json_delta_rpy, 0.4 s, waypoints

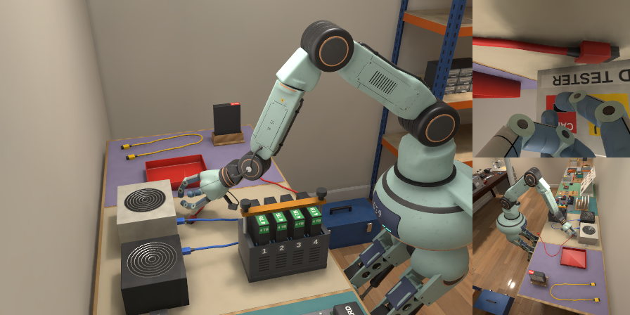R 629 -116 53, 74 -36 -56, 63 66 41, 20, tips 0 27 99, 11 7 146, -12 5 147. Base. Camera 688 898 757, -18 -85 -49, -98 22 -2

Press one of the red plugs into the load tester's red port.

{"arm": {"position": {"x": -4.0, "y": 1.9, "z": 4.5}, "rotation": {"roll": 0.4, "pitch": 7.0, "yaw": -3.0}, "thumb": {"thumb_x": 0.0, "thumb_y": -0.3, "thumb_z": -0.2}, "index": {"index_x": 0.1, "index_y": 0.3, "index_z": 0.1}, "middle": {"middle_x": -0.1, "middle_y": 0.2, "middle_z": 0.1}}}
